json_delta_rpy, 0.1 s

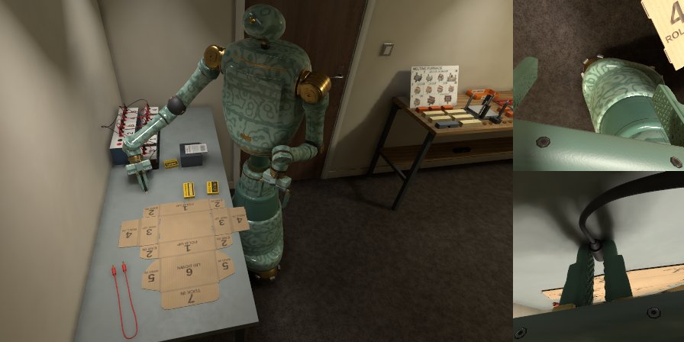R 478 -350 16, 29 57 -76, -89 46 1, 11. L 283 237 122, 19 0 -98, 0 -100 1, 110. Base. Camera 1127 636 1036, -67 -39 -64, -54 84 6

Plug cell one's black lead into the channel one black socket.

{"right": {"position": {"x": -2.0, "y": -0.7, "z": 18.1}, "rotation": {"roll": -1.0, "pitch": 0.1, "yaw": 0.5}, "grip": 0.00}}
